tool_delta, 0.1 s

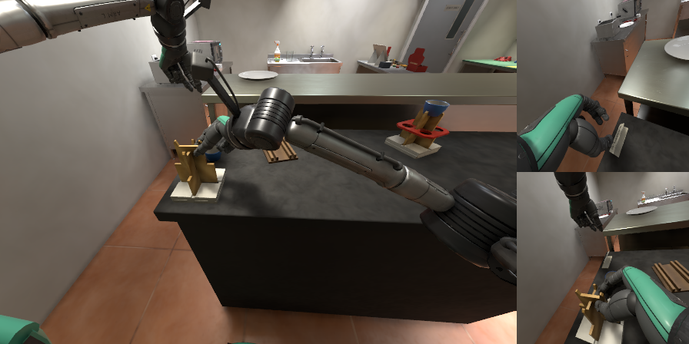R -136 210 335, -76 65 5, 7 0 100, 1, tips 15 39 124, 24 54 126, 7 55 125, -11 43 56, -22 42 51. L -197 136 582, 24 95 20, 70 -2 -71, 26, tips 15 -26 124, 24 -67 126, 6 -68 125, -10 -40 66, -22 -39 59. Base. Head 8 34. Camera 1332, -1 64 77, 100 1 0

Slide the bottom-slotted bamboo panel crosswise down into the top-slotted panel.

R492500508500499500499t502519492i497489496m498491495r500500500l501499500 L500500500500500500499t500500500i500500500m500500500r500500500l500500499 B500500500
